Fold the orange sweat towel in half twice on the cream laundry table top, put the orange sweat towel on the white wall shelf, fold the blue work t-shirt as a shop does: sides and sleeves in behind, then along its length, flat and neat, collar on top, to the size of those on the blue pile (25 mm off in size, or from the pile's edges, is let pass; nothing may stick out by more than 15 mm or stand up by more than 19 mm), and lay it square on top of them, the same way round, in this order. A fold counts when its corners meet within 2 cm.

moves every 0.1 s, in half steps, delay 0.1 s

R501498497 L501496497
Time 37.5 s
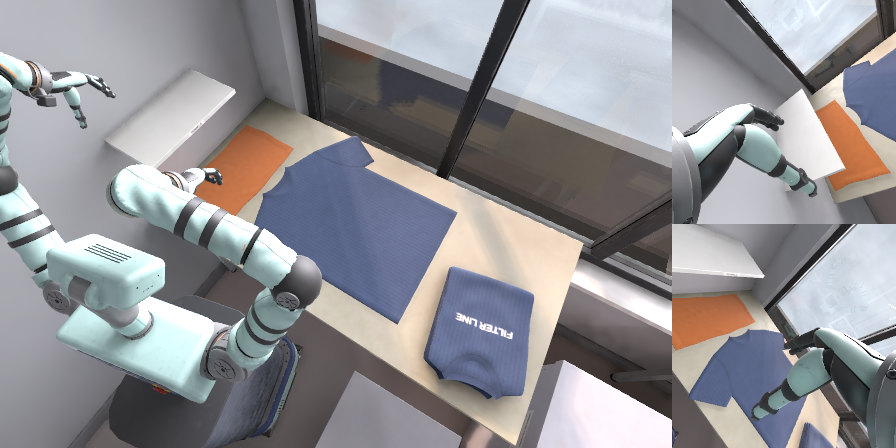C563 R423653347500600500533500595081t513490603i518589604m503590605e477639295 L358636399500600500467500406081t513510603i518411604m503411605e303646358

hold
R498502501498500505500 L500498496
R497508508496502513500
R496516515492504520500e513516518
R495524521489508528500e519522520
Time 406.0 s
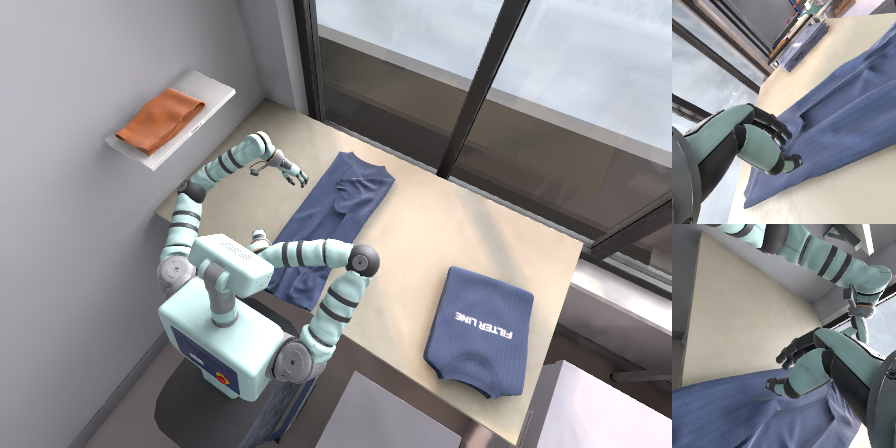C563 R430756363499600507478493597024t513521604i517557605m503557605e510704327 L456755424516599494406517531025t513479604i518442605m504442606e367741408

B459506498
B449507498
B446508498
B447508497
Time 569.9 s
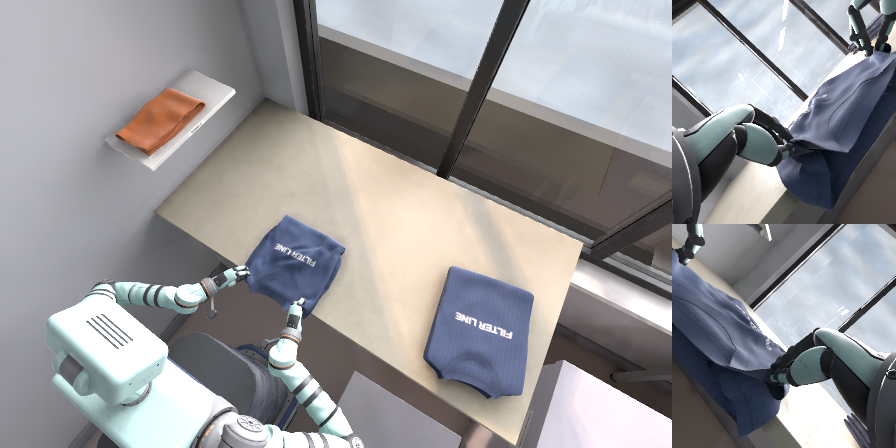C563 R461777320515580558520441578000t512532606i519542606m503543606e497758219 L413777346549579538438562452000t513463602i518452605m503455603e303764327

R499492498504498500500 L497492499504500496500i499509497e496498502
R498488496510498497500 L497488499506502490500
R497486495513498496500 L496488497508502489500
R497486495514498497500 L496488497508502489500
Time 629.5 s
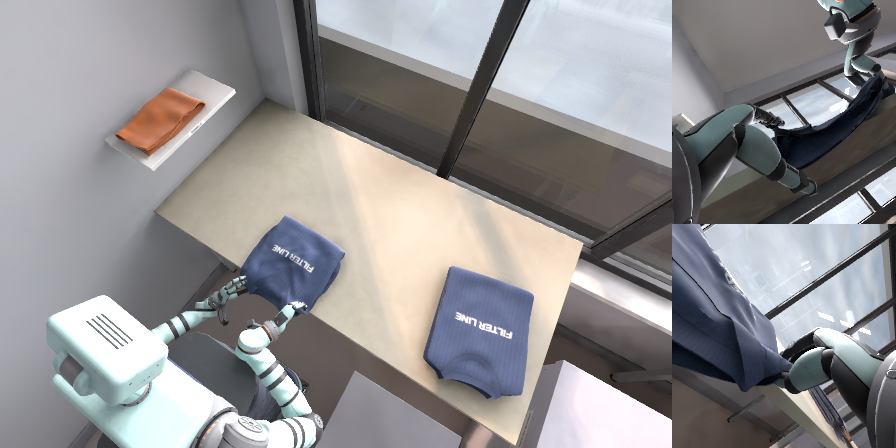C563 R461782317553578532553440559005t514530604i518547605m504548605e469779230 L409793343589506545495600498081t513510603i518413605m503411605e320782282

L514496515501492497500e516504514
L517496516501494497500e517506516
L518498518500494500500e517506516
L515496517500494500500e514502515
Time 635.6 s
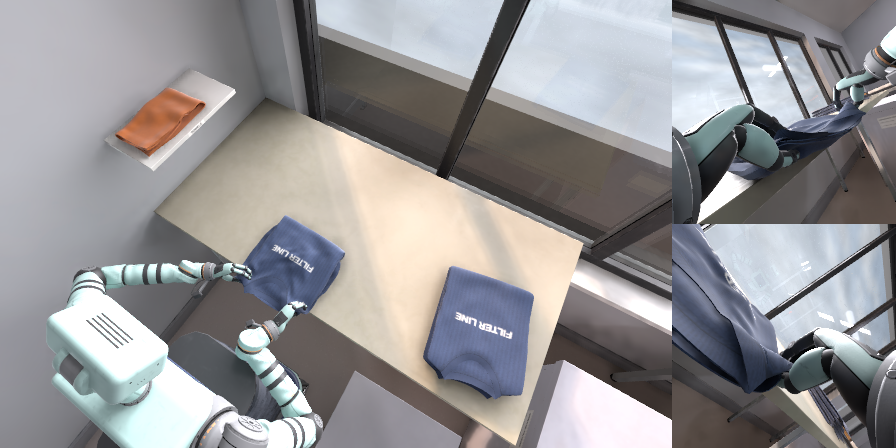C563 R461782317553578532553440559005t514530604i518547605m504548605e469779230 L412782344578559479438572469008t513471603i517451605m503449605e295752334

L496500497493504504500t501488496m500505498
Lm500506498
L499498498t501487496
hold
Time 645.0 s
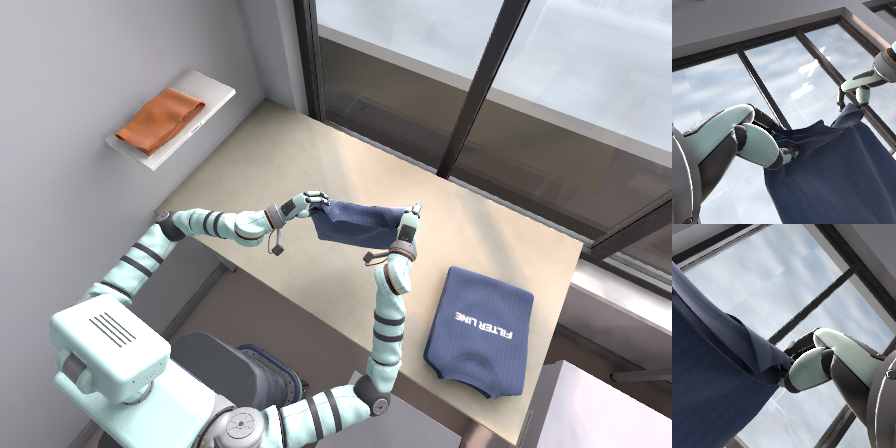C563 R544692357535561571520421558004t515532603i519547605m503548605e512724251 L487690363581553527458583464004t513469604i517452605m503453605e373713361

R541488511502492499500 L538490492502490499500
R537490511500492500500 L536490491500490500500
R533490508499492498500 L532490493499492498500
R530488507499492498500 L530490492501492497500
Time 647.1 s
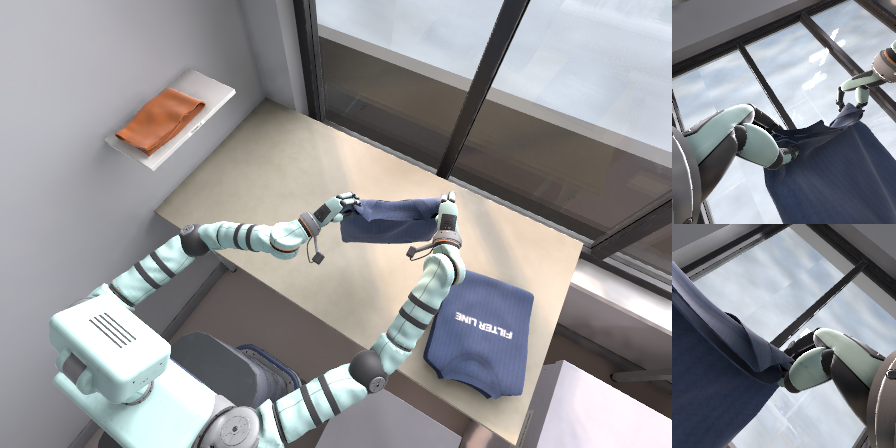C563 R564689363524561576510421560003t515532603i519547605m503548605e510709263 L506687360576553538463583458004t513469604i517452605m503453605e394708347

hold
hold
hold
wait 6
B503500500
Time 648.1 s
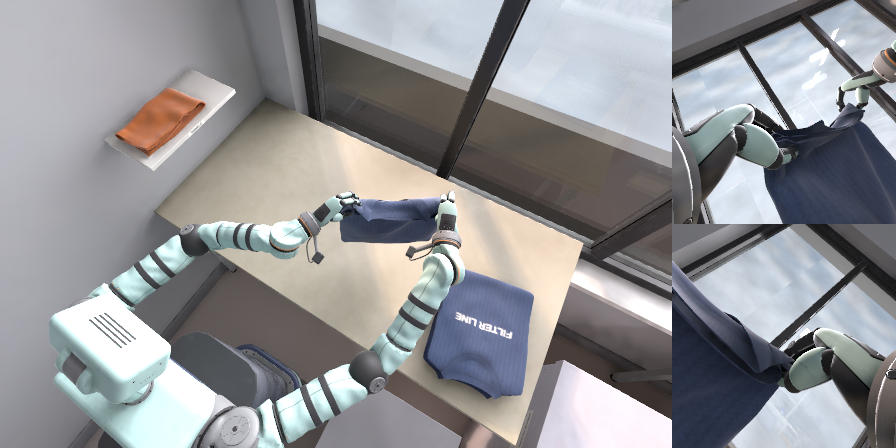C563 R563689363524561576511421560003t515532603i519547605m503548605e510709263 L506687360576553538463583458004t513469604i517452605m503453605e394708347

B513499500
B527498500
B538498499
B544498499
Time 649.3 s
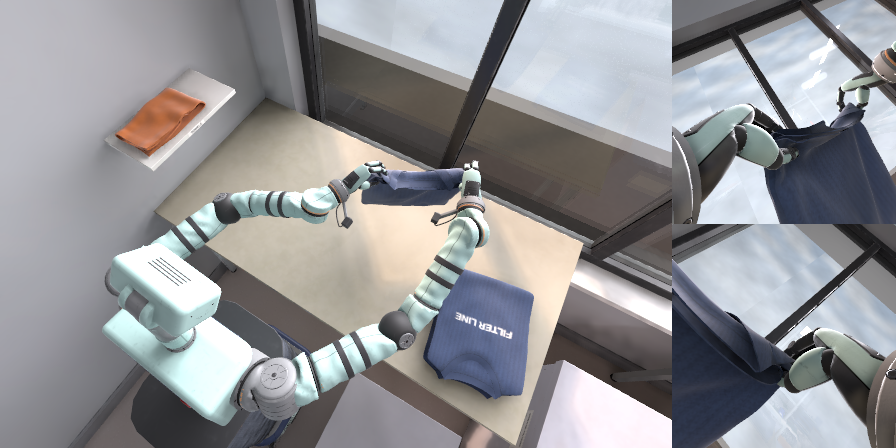C563 R583688384526561575511421560003t515532603i519547605m503548605e529709284 L525686382577552537463583459004t513469604i517452605m503453605e414708372

B520490445
L507504505 B523488437
B524487433
B524487432
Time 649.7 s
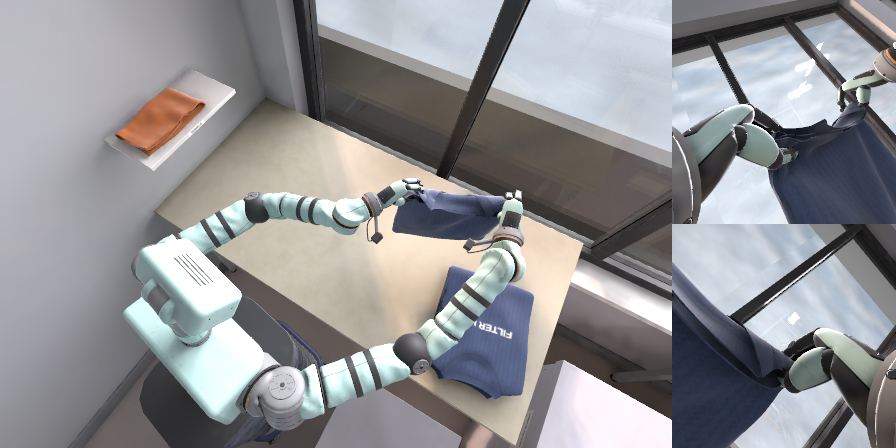C563 R608690359537561570521421558003t515532603i519547605m503548605e537709269 L551688366581553525457583465004t513469604i517452605m503453605e439708372

B523488435
B520490442
B517492453
B513494467
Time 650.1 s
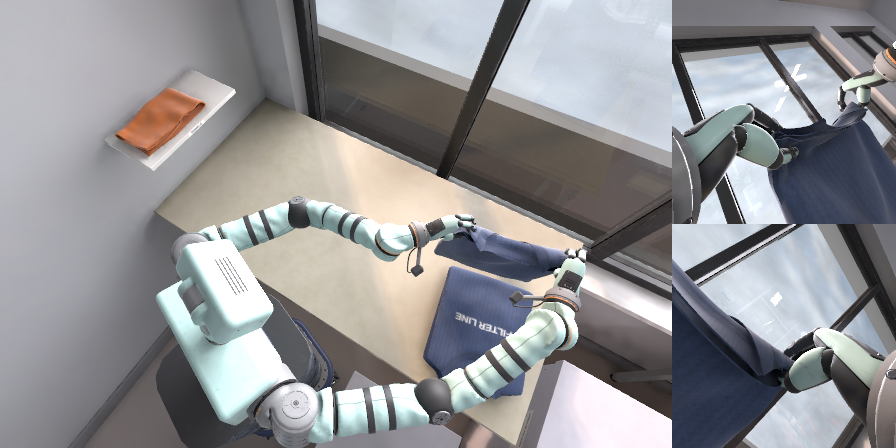C563 R632689320550561562532421552003t514532603i519547605m503548605e545709247 L577687338585552508451583474004t514469604i517452605m503453605e468708368

B507497482
hold
hold
hold
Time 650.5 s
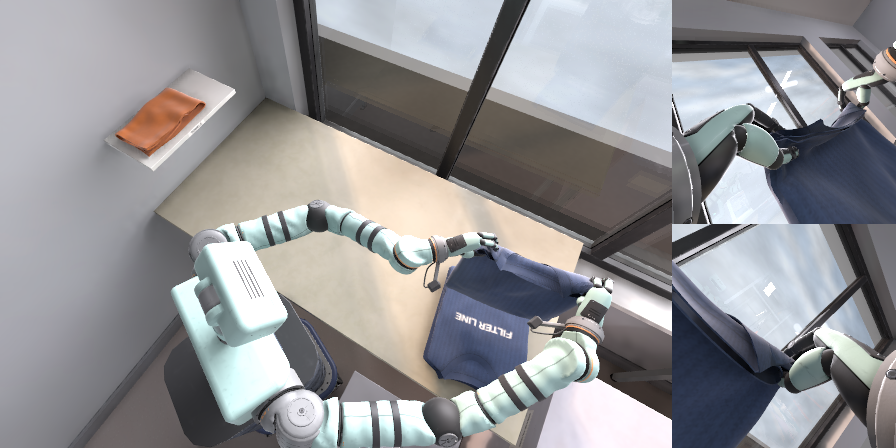C563 R638690307554561558535421550003t514532603i519547605m503548605e546709239 L585687329585552503449583477004t514469604i517452605m503453605e478708365

hold
hold
hold
hold
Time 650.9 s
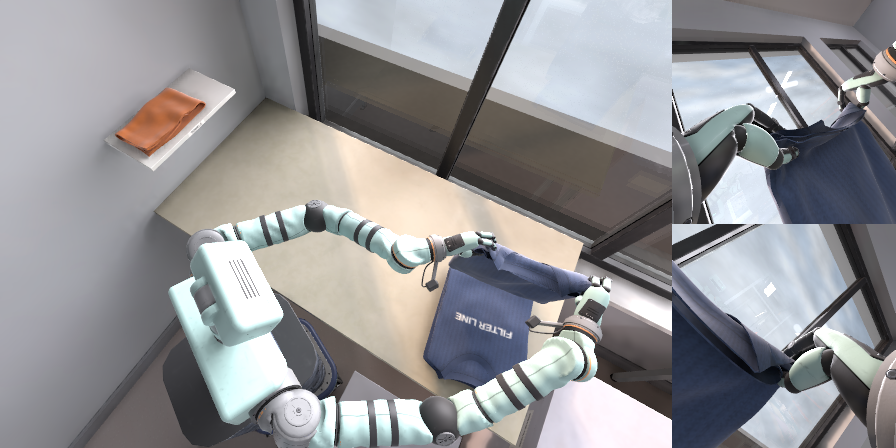C563 R637689307554561558535421550003t514532603i519547605m503548605e546709240 L584687329585552503450583477004t514469604i517452605m503453605e478708365

hold
hold
L496496500
hold
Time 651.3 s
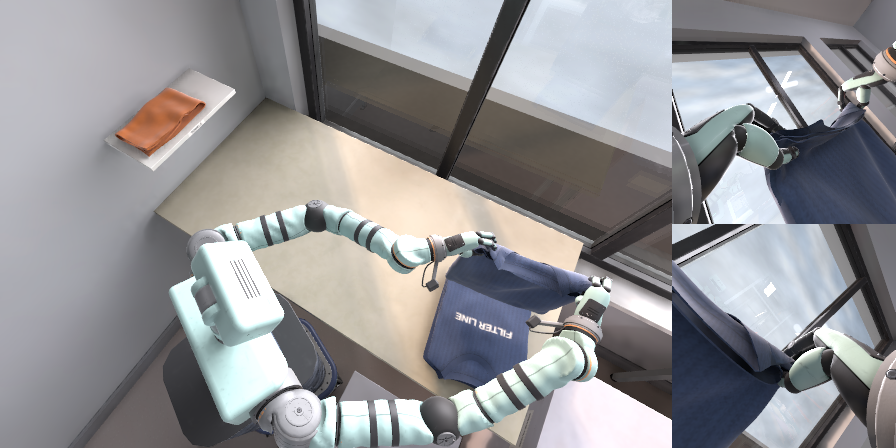C563 R637689307554561558535421550003t514532603i519547605m503548605e546709240 L584687329585552503450583477004t514469604i517452605m503453605e478708365

hold
hold
hold
R494496501
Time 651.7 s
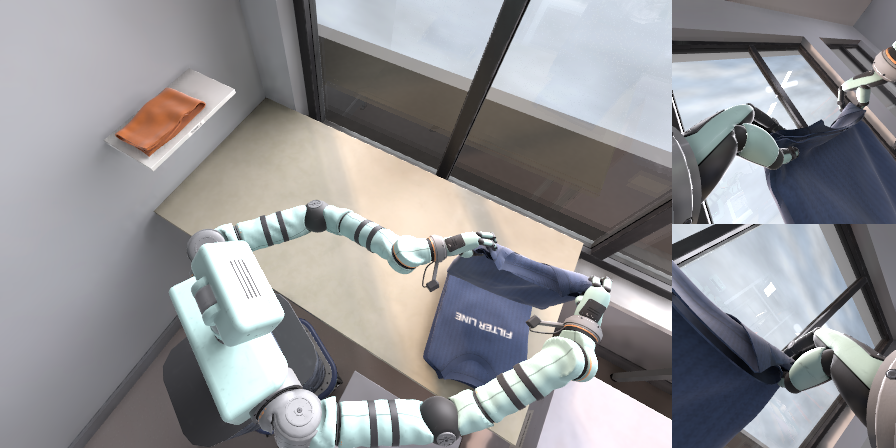C563 R638689307554561558535421550003t514532603i519547605m503548605e546709240 L584687329585552503450583477004t514469604i517452605m503453605e478708365

R495510503e503518514 L496508502e508548480
R497530504e507546519 L499528503e515604459
R501546502498500501500e512564516 L502546504498500501500e518626446
R499546503e513568509 L502548504e517620440
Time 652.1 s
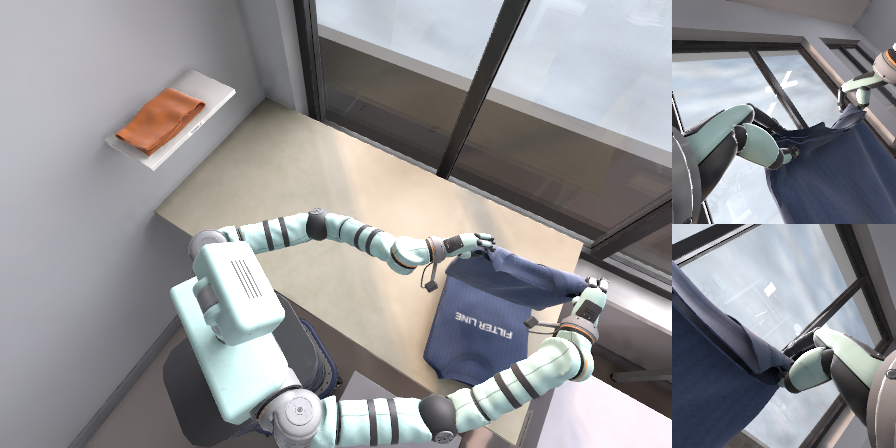C563 R637693307554561558535421550003t514532603i519547605m503548605e547714241 L584690329585552502449583478004t514469604i517452605m503453605e479719361

R496534500e513564504 L496538502e514602439
R489514496502500499500e514552502 L490518498503498496500e514578442
R487494496e509526504 L487498496e508546445
R487486497501500497500 L489488496e502514463
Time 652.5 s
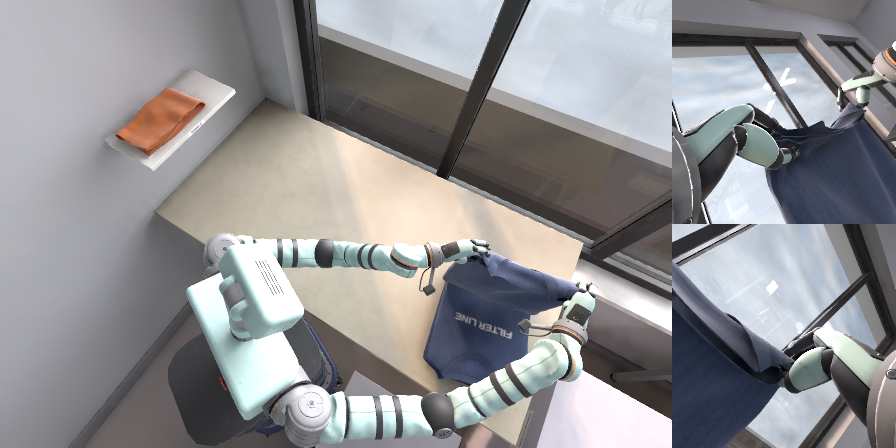C563 R638702307554562558536421550003t514532603i519547605m503548605e550728241 L585700330585553502449583477004t514469604i516452605m503453605e483742348

hold
hold
hold
hold
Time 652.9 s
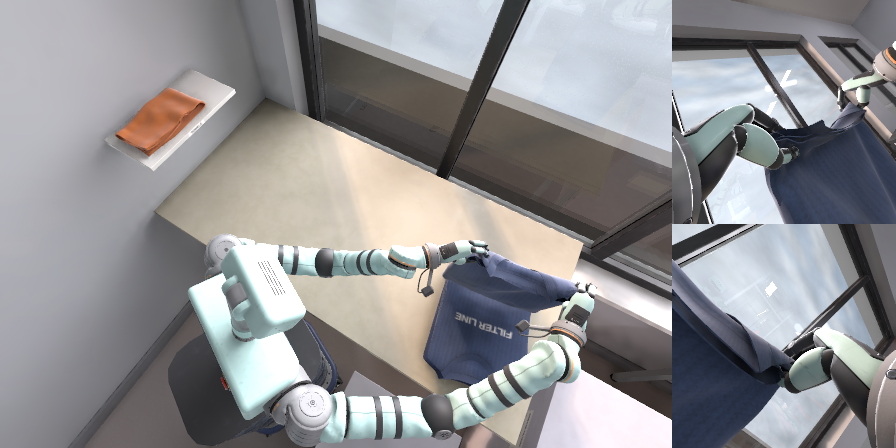C563 R637701307554561558535421550003t514532603i519547605m503548605e550729241 L584699329585552503450583478004t514469604i516452605m503453605e483744343

hold
Le502488530
Le503470565
Le503456581
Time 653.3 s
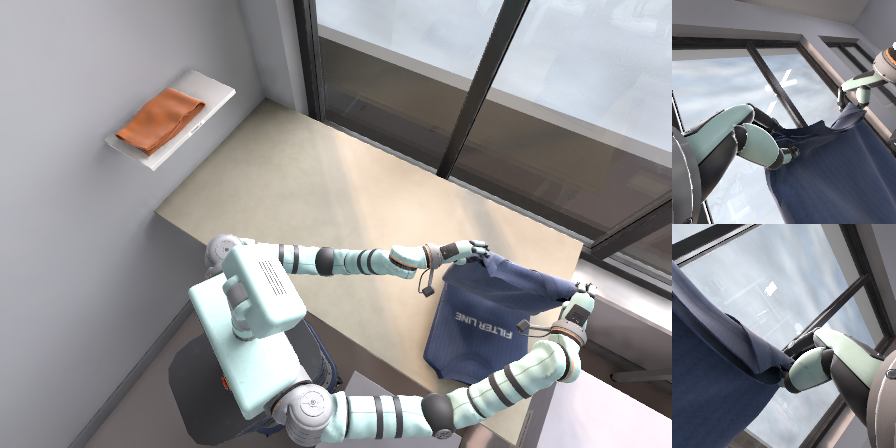C563 R637701307554561558535421550003t514532603i519547605m503548605e550729241 L584699329585552503450583477004t514469604i516452605m503453605e483742350

L496498502e501444578
Le497434571
Le494424563
L494496501e491416554
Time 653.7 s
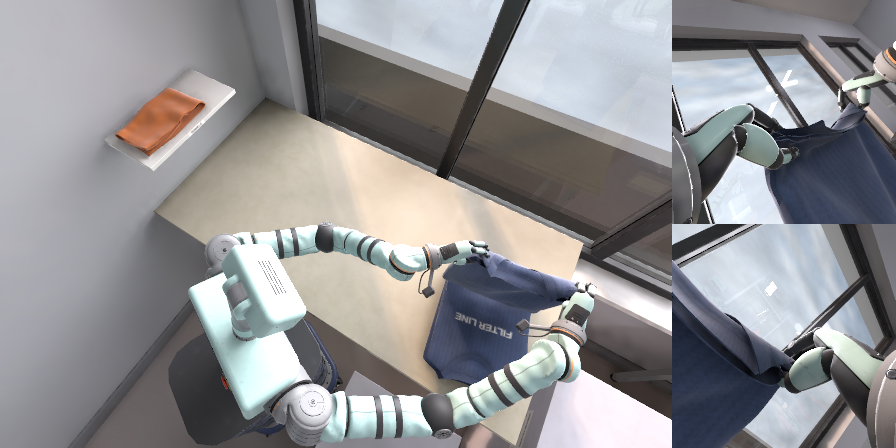C563 R637701307554561558535421550003t514532603i519547605m503548605e550729241 L584699329586552503450584477004t514469604i516452605m503453605e483728365

Le489412541
Le487408529
L496498502e486404516
L496496502e487420504
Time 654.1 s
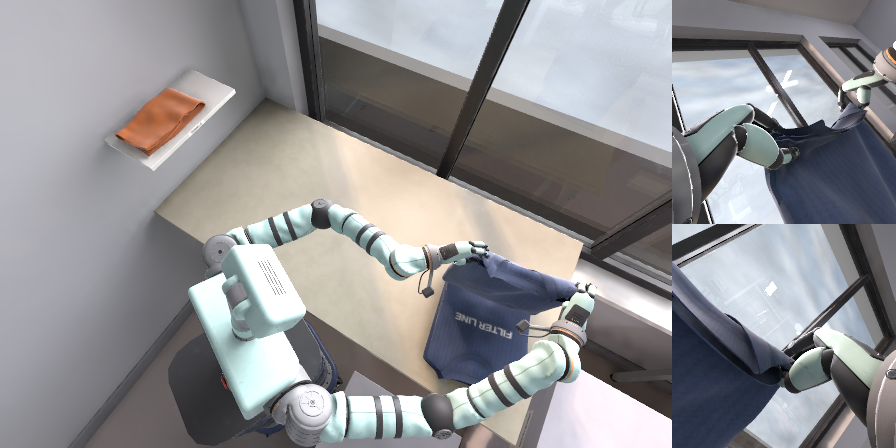C563 R637701307554561558535421550003t514532603i519547605m503548605e550729241 L584699329586551503450584477004t514469604i516452605m503453605e481713371

Le493458499
hold
L496498502
hold
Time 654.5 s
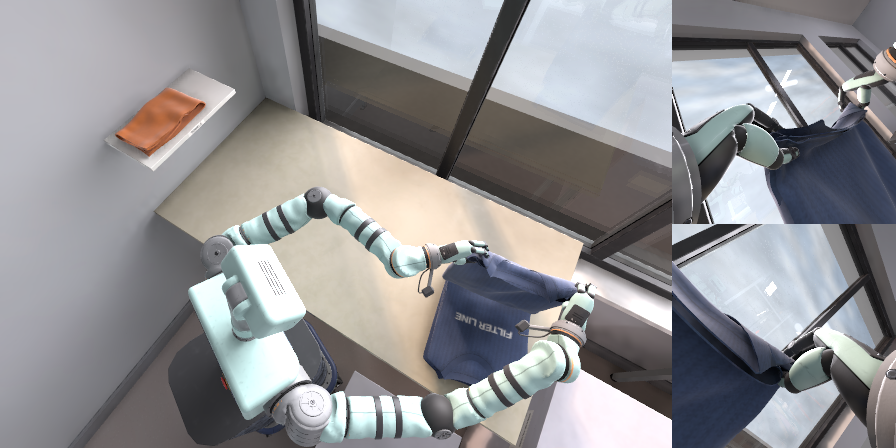C563 R637701307554561558535421550003t514532603i519547605m503548605e550729241 L584699329585552503450584477004t514469604i516452605m503453605e479702372

hold
hold
R497496504 L496498502
R499498507 L499500507
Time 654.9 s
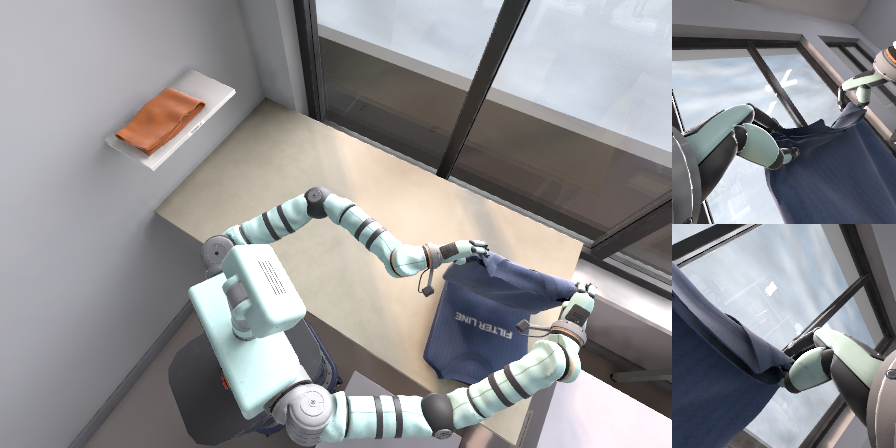C563 R637701307554561558535421550003t514532603i519547605m503548605e550729241 L584699329585552503450583477004t514469604i516452605m503453605e479702372

R500500509 L501500511
R501502511 L501502511
R499502512 L501502511
R499500512 L502502513
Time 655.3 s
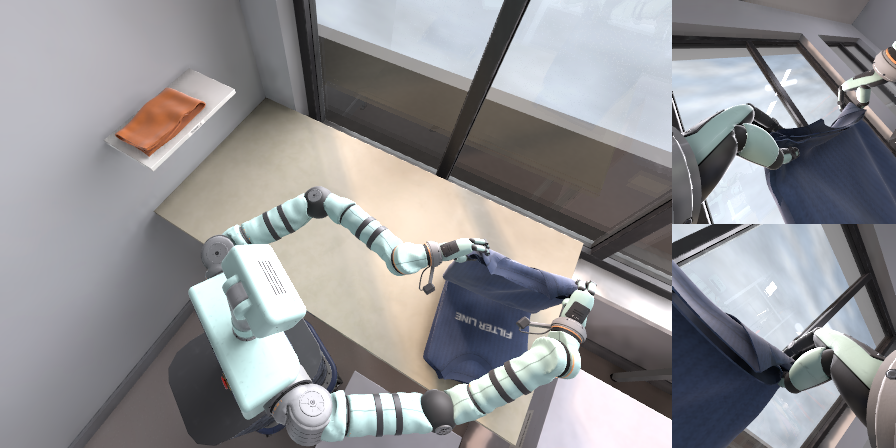C563 R639702309554561558535421550003t514532603i519547605m503548605e550729243 L585700331585552503450583478004t514469604i516452605m503453605e479703373

R502502513 L500504513
R502502513 L502504513
R500502513 L502502513
R500502513 L502502513
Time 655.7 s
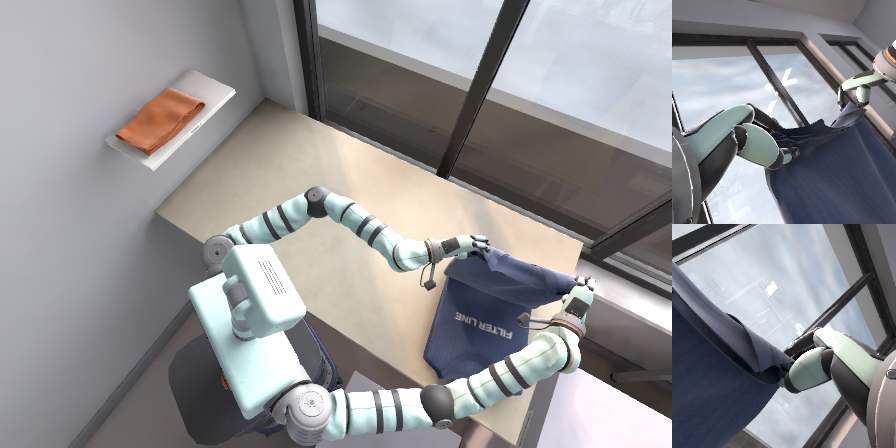C563 R640704312554561558535421550003t514532603i519547605m503548605e550728246 L587702334585552503450583477004t514469604i516452605m503453605e479704374

R502502513 L502502513
R502502513 L502502513
R501500511 L501502511
R500500509 L501502511
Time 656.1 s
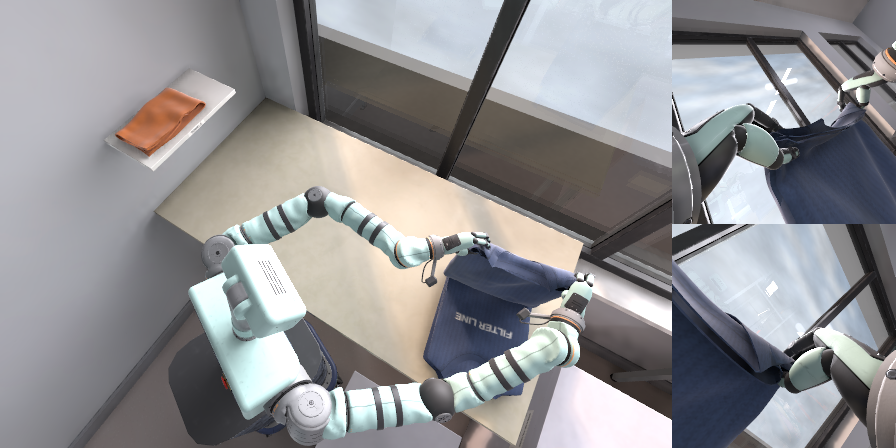C563 R642705315554561558535421550003t514532603i519547605m503548605e550726250 L588703337585552503450583477004t514469604i516452605m503453605e478705375

R497500508 L500502509
R496498506 L499500507
R496496504 L497498504
hold
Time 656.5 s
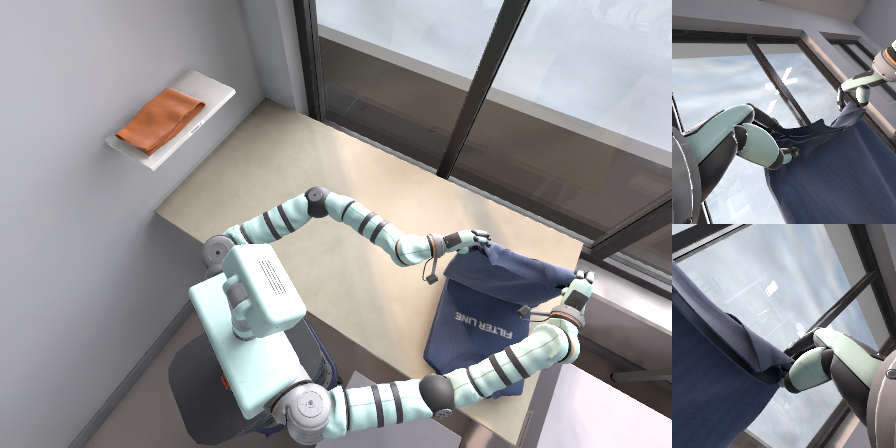C563 R642706317554561558535421550003t514532603i519547605m503548605e550725252 L589704338585552503450583477004t514469604i516452605m503453605e478706375

hold
hold
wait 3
R495500503 L496500506
R496504506503498501500 L498504510
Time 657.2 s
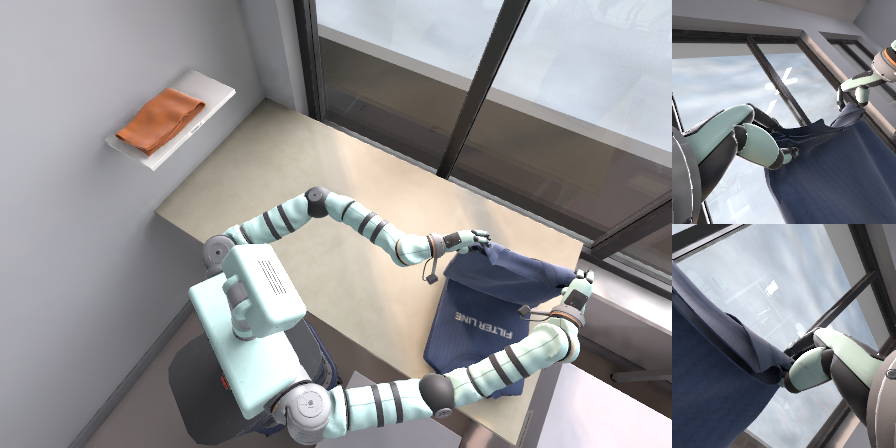C563 R643706317554561558535421550003t514532603i519547605m503548605e550726252 L589704339585552503450583478004t514469604i516452605m503453605e478706375

R496504509 L499506512
R495504507 L499506507e501500497
R495506503 L497506504
R493508499 L496506500
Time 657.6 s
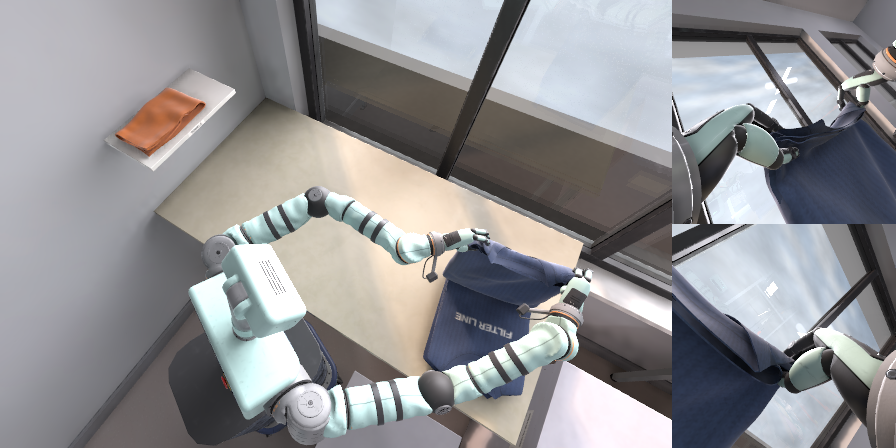C563 R643708318553560559535421550003t514532603i519547605m503548605e550725253 L590706340585552503450583478004t514469604i516452605m503453605e478707376

R492510497 L495508498
R491508496 L493510495
R492510493 L492512493498500501500
R490512489 L491512491
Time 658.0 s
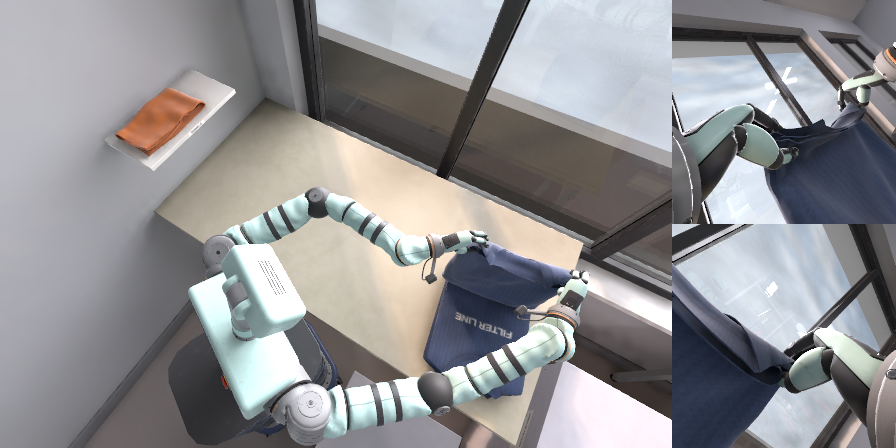C563 R643711318553560559535421550003t514532603i519547605m503548605e550729252 L589709340585552503450583477004t514469604i516452605m503453605e478709376

R487512488 L492514488
R489514487 L491516487
R488516486 L488518486
R487516482 L488518484
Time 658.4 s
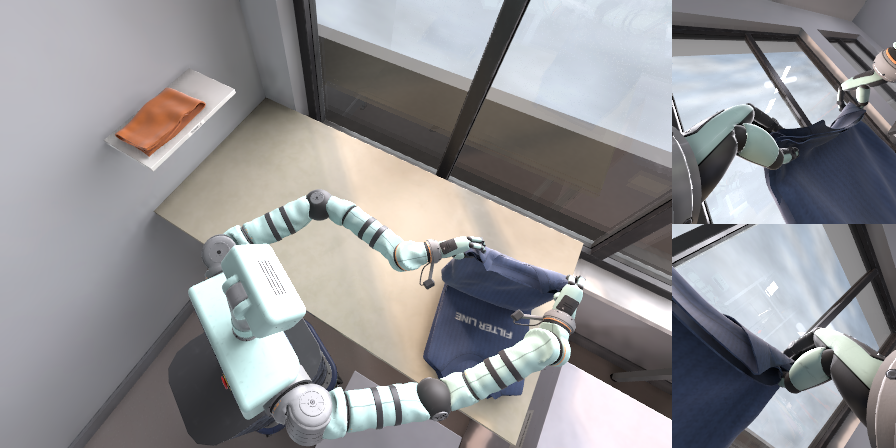C563 R642715315553560559535421549003t514532603i519547605m503548605e549733249 L588713337585553503449583477004t514469604i516452605m503453605e479711375

R488518479 L488520481
R487520478 L487522478e506514490
R484522477 L486522476
R483522475 L485522474
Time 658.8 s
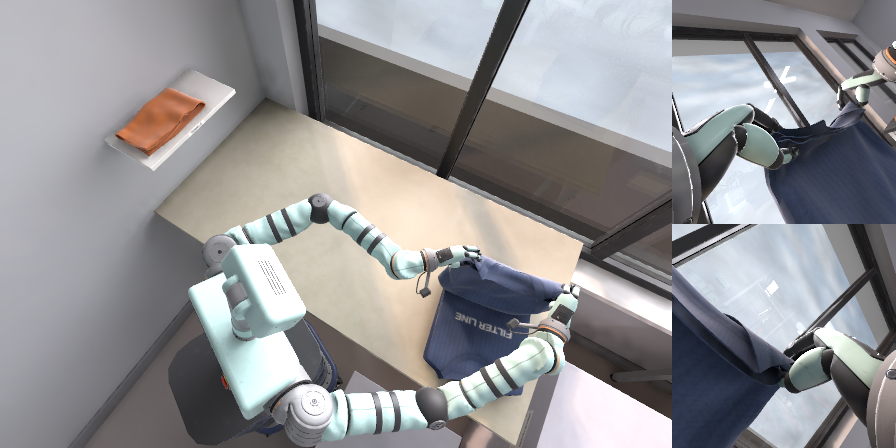C563 R640720311553560559535420549003t514532603i519547605m503548605e548739244 L587718333585553503449583477004t514469604i516452605m503453605e480715374

R484522472 L484522472
R483522470 L485524470
R483524470 L485524470
R483524470 L483526470
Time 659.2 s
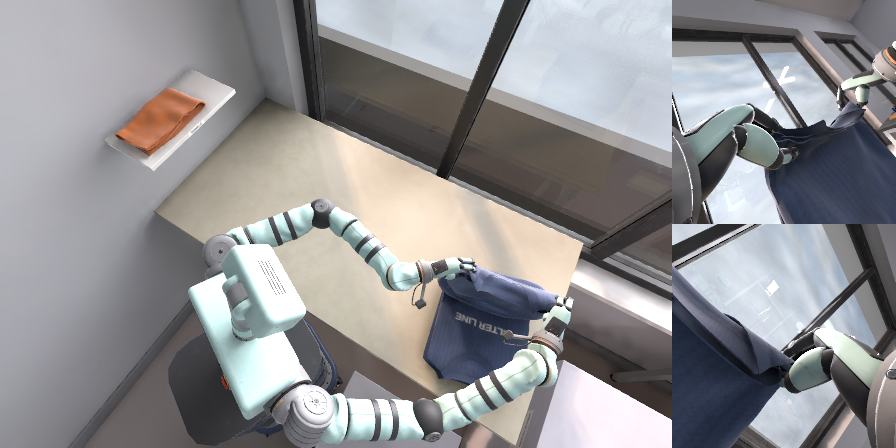C563 R637726305553560559535420549003t514532603i519547605m503548605e546745237 L584724327585553503449583477004t514469604i516452605m503453605e481719372

R483524470 L483526470e505518484
R484522472 L483524470e506516481
R484522472 L484524472e505520482
R485522474 L487524473e505520482
